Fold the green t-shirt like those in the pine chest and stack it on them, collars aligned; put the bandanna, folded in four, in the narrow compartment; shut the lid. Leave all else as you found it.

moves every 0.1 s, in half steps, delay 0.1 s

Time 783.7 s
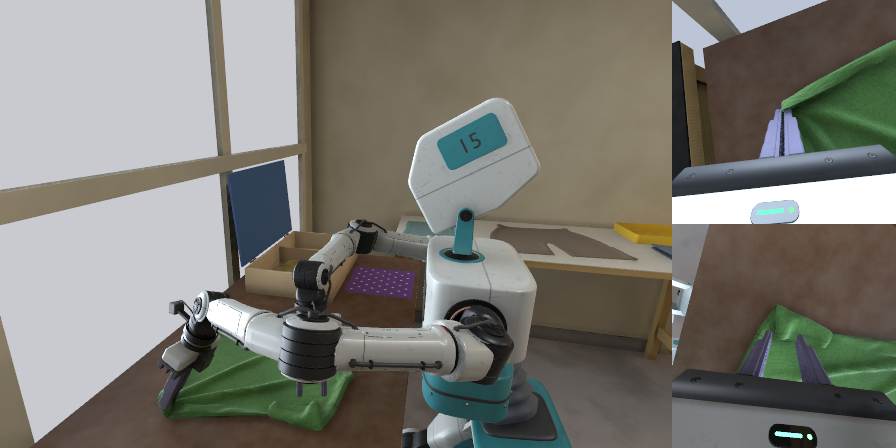C516 R485646422501599486400500499042e515580500 L404652420453588499530516594003e489581369

R502520500e497520497
R500508500e496524499
R500502500500500500504e496528501
R500510502502500500500e497522497
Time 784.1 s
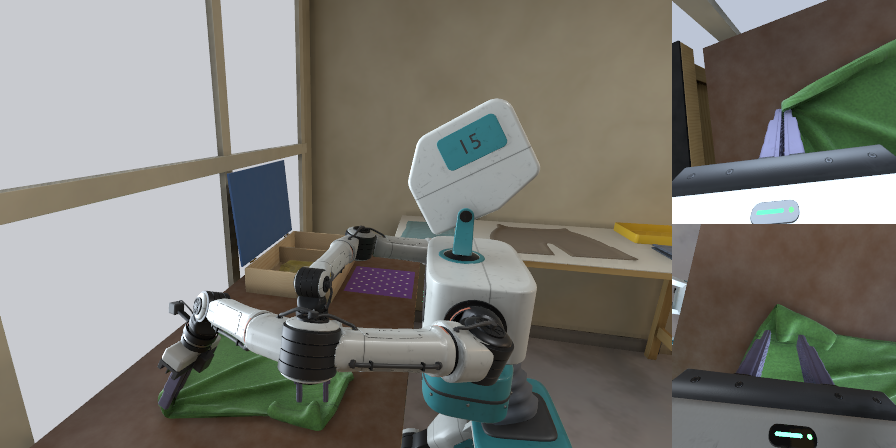C516 R486650422500599488400500499046e514585500 L404652420453588499530516594003e489581369

R500520502504500501500e499514496
R502524500e499512496
R500522500
R500518500
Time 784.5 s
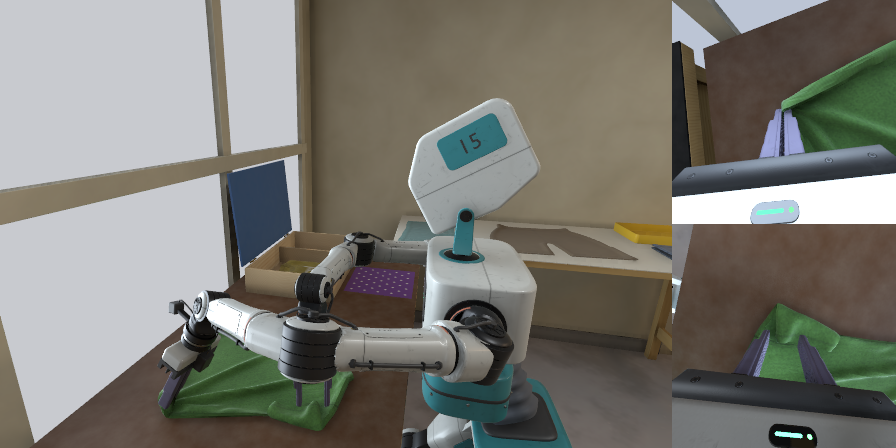C516 R486654422500599490400500499050e514589499 L404652420453588499530516594003e489581369

R500512500
R500506500
R500502500
hold
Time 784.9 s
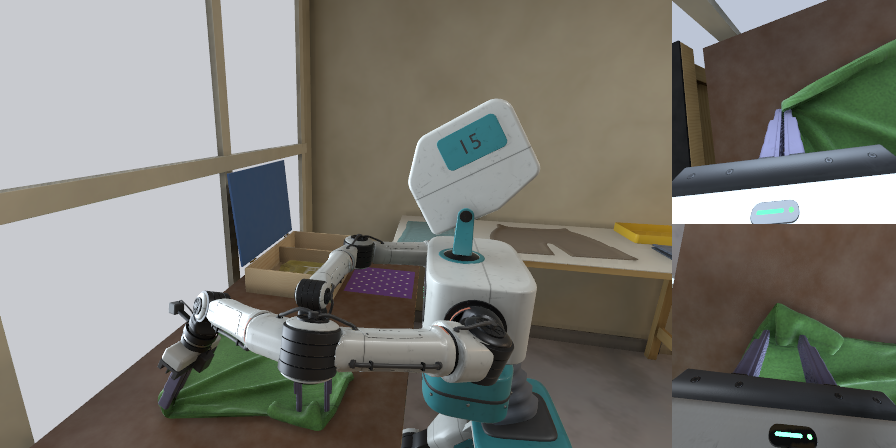C516 R486657422500599490400500499050e514591499 L404652420453588499530516594003e489581369

R500500500500500500490
R500500500500500500490
R500500500500500500490
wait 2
R500500500500500500503
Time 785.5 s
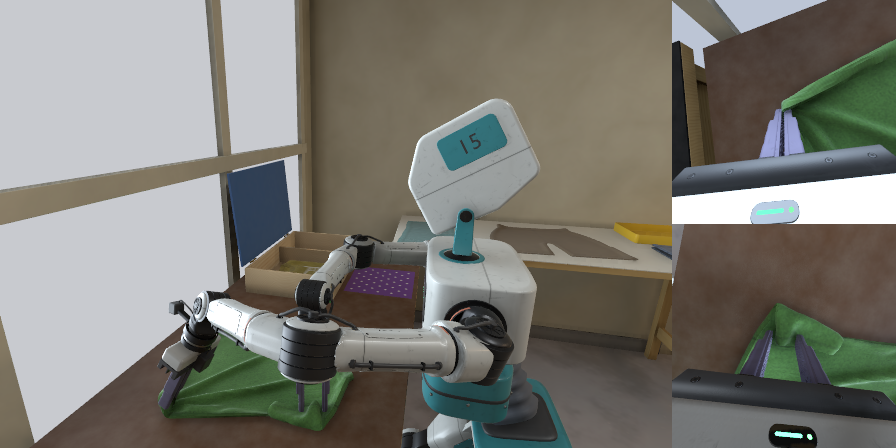C516 R486657422500599490400500499040e514591499 L404652420453588499530516594003e489581369

R500500500500500500495
hold
hold
hold
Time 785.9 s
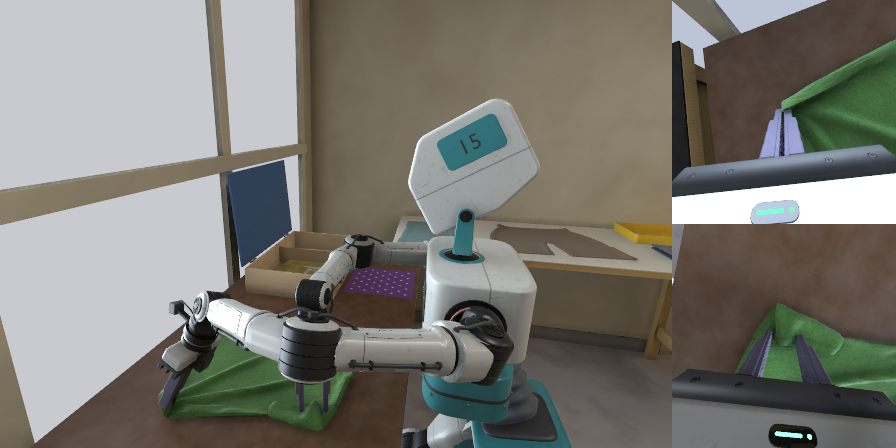C516 R486657422500599490400500499035e514591499 L404652420453588499530516594003e489581369

hold
hold
R500500500500500500492
hold
hold
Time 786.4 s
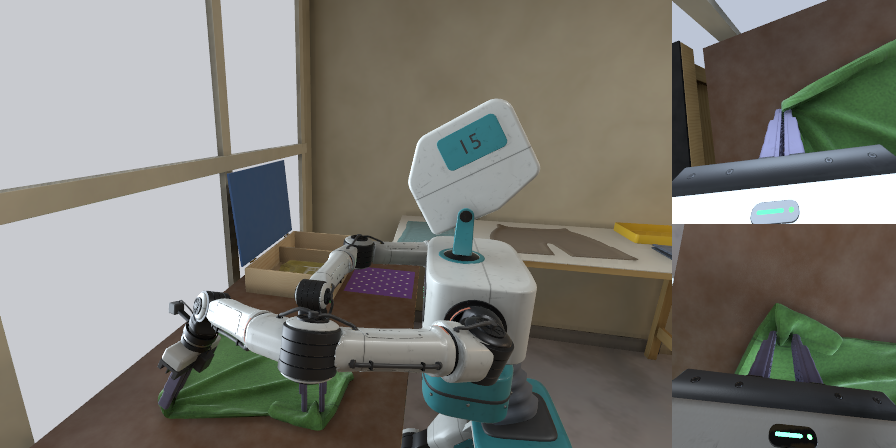C516 R486657422500599490400500499027e514591499 L404652420453588499530516594003e489581369

hold
R500500500500500500493
hold
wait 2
R500500500500500500493
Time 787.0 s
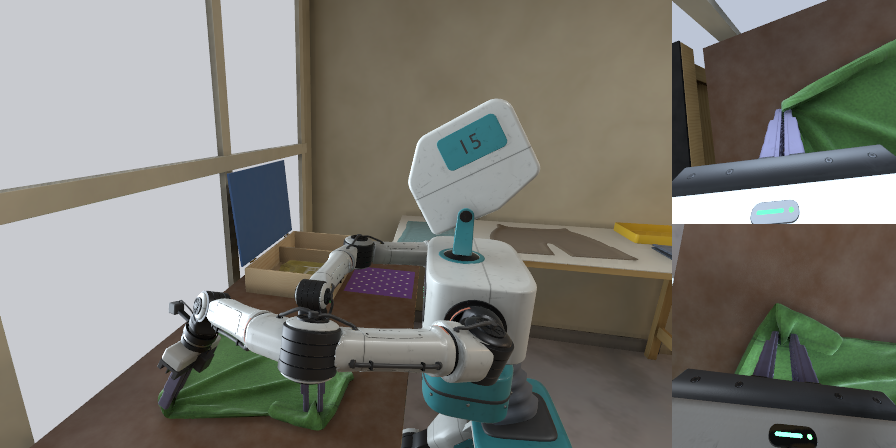C516 R486657422500599490400500499020e514591499 L404652420453588499530516594003e489581369

hold
hold
hold
R500500500500500500493
R500500500500500500493
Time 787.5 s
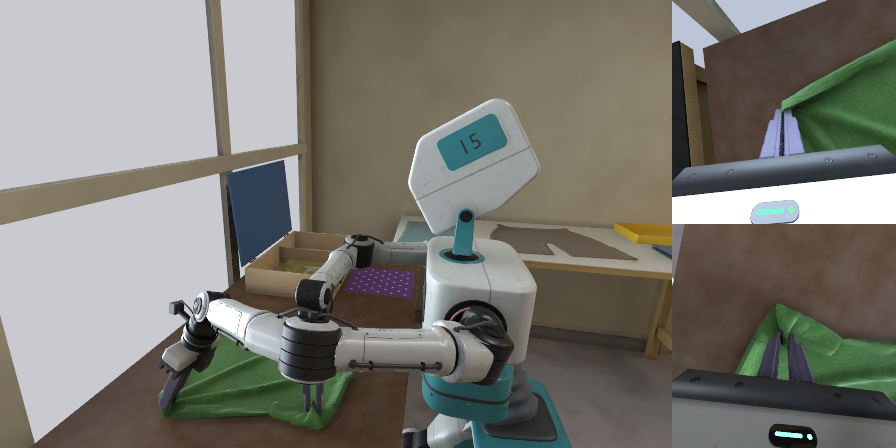C516 R486657422500599490400500499004e514591499 L404652420453588499530516594003e489581369

R500500500500500500495
hold
hold
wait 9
R498490500500498500500 L500494500508486498500
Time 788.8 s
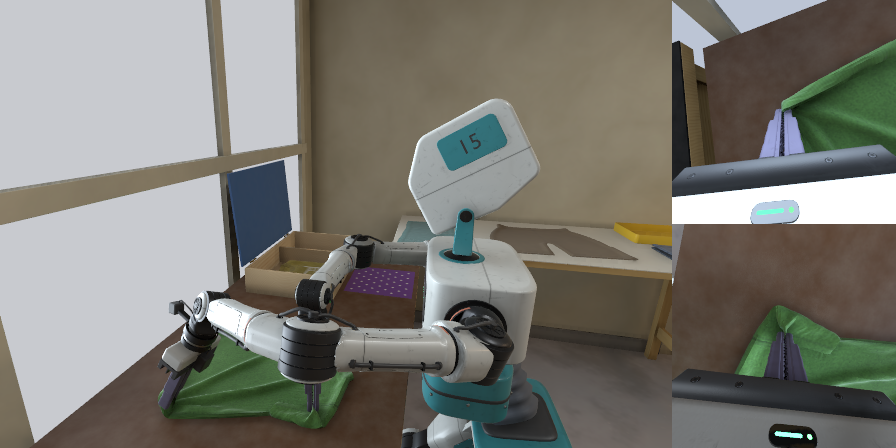C516 R486657422500599490400500499002e514591499 L404652420453588499530516594003e489581369

R498480502500496500500 L500490502516474496500
R497476507500494500500 L501488506518470496500
R496478509500494500500 L501488506518470496500
R496480511500494500500 L500488508518470496500
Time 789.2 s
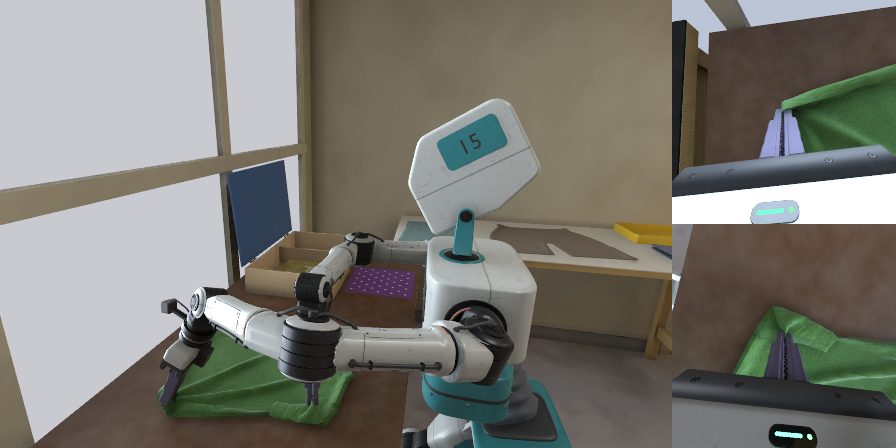C516 R485653423500599490400499495002e514589499 L404650421455590501512505599003e489581370

R495480513500494500500 L500488508518470496500
R495482515500494500500 L500490508518470496500
R495484515500494500500 L500490510518470496500
R496484519500492500500 L501490514518470496500
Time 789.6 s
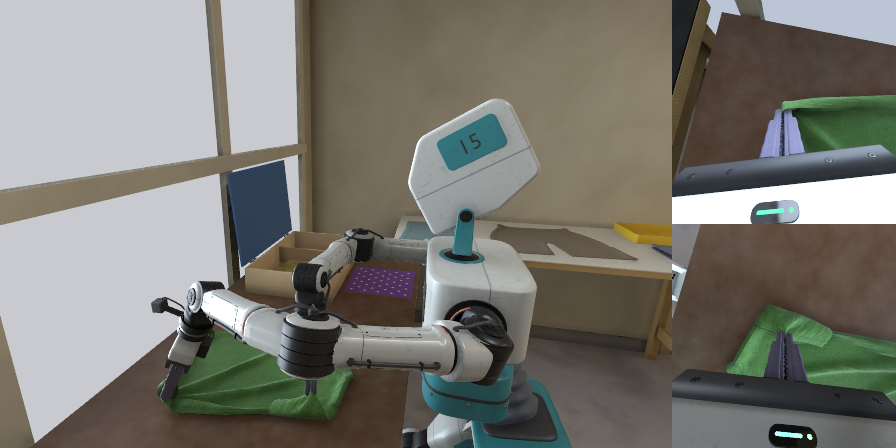C516 R484648426500599489400499491002e514587502 L404648423458591503488492599003e489581371

R495482524498490500500 L500490516516468496500
R493482530498490500500 L501490520515468495500
R492484537498490500500 L499488525517468494500
R494486538498490500500 L500488529517468494500
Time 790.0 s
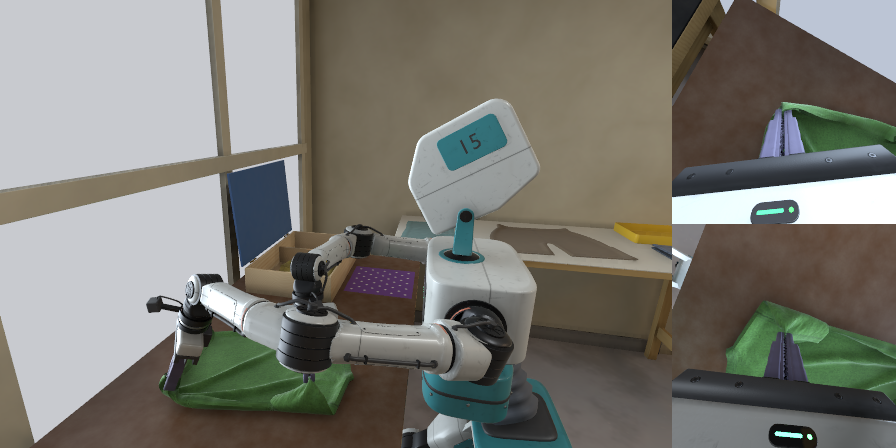C516 R483644432500599488401499484002e513586507 L404645427460592504465480591003e488580374

R493488543498490502500 L500490529517468494500
R493490543498490502500 L500494529517468494500
R493494541498490500500 L500496527515468495500
R493500541498488500500 L500500527515468495500
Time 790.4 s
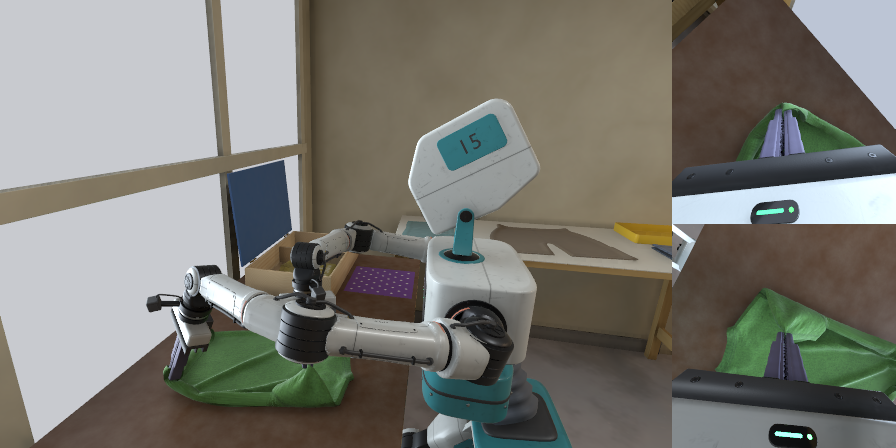C516 R481642441500599486403497477002e514585516 L404643433463593507442471576003e487580379

R493502543496488501500 L499504525515468495500
R493506543496488501500 L499506523513470495500
R493510543496490501500 L499506525513470495500
R495512542496490501500 L499508525513468495500
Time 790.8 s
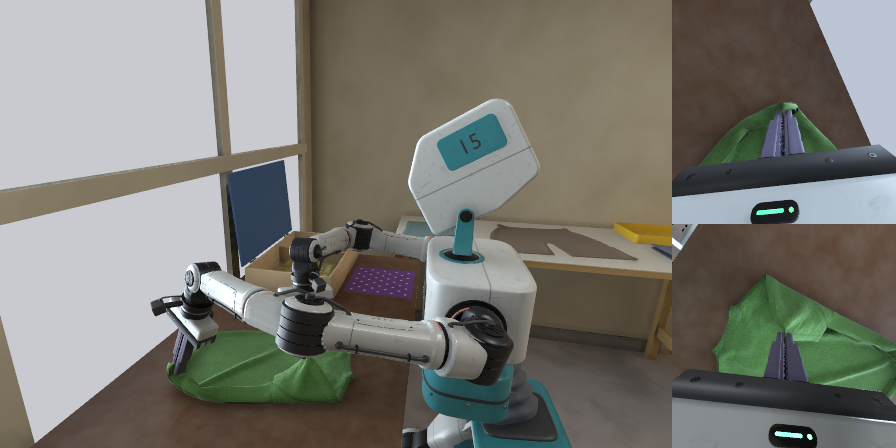C516 R479643452500599483406495468002e515588528 L404644439465593508423466554003e485581386

R495512542497488503500 L499510525513468495500
R495514540497488503500 L499510523513470495500
R496514538494488501500 L497510523513470495500
R498516535496490501500 L497512523513472495500
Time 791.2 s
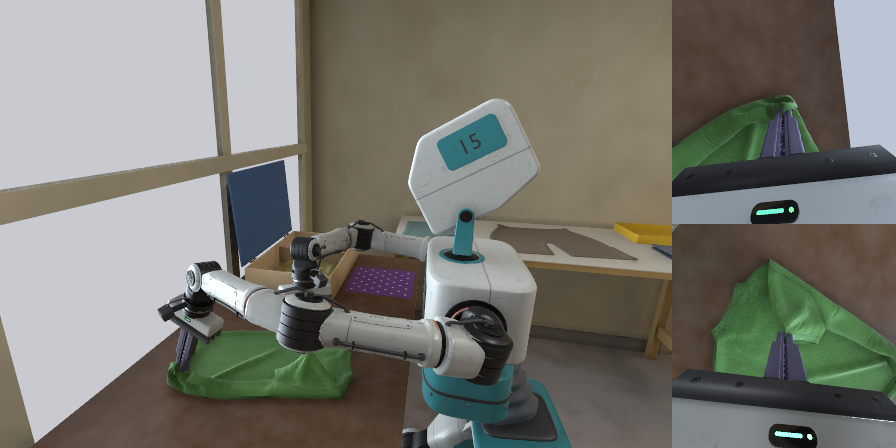C516 R478646460500598480408492461002e517590535 L404646444467594509412466533003e485583390

R497518533496490501500 L499514525512474497500
R497520531498492502500 L501516520510474498500
R498520529498492502500 L501518520509476496500
R500524529497490503500 L499518521509476496500
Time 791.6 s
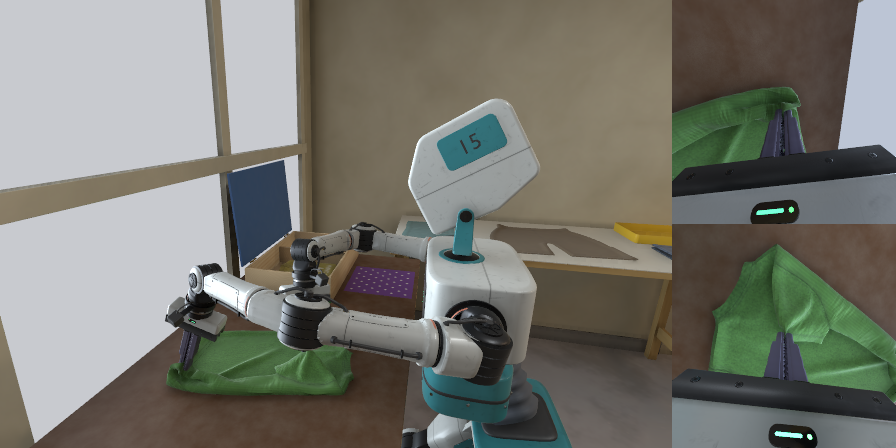C516 R477650467500598478412490455002e520594542 L404650449467594511407466512003e485585395

R500526527496492501500 L498518519510476498500
R500516516498496500500 L499512513
L501504504502496500500
L500500500
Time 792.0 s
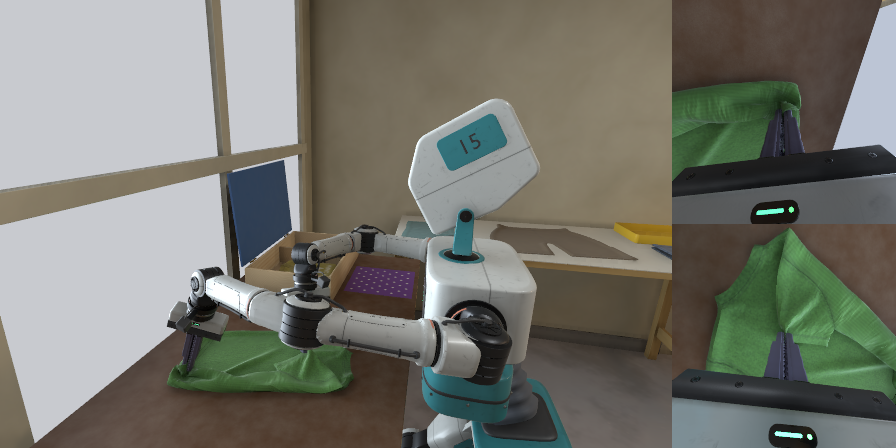C516 R477654471500597476414488451002e522597547 L403653452468594511405468497003e485587398

hold
hold
R499500506 L499500506
R499500513 L499500513
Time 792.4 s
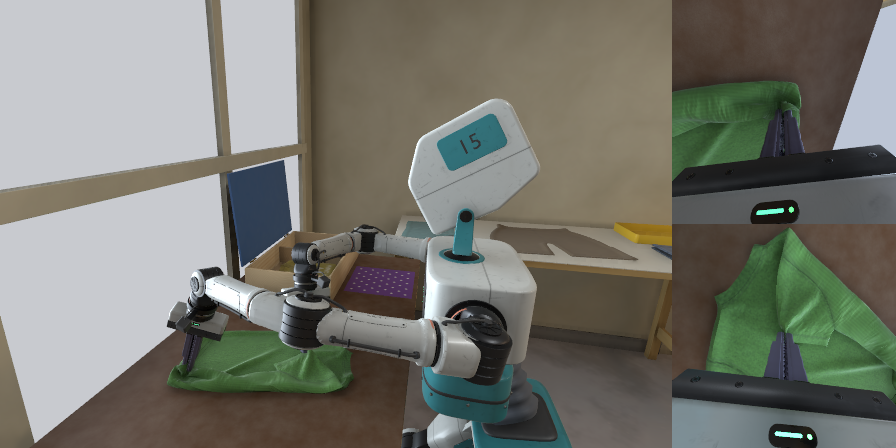C516 R477654471500597476414488451002e522597547 L403653452468594511405468497003e485587399

R499500515 L497502515
R499500515500498500500 L497502513
R499500515 L499500513
R499502515 L499500513
